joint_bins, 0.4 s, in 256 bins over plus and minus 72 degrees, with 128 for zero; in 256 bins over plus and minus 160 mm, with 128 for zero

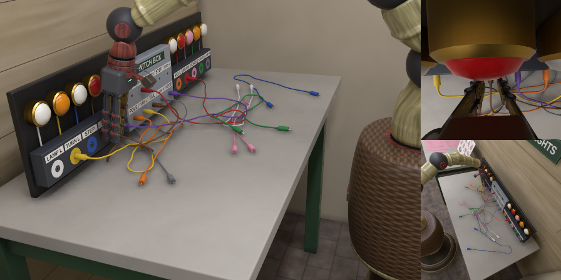R joints -20 34 20 65 -6 48 24, 769 249 872, 23 0 -97, -1 -100 0, 30. Torso joints 97. Base. Camera 127 1161 1331, 35 -84 -42, -93 -37 -4

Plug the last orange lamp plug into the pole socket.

127 120 129 134 131 129 115 57 128 128 128 128
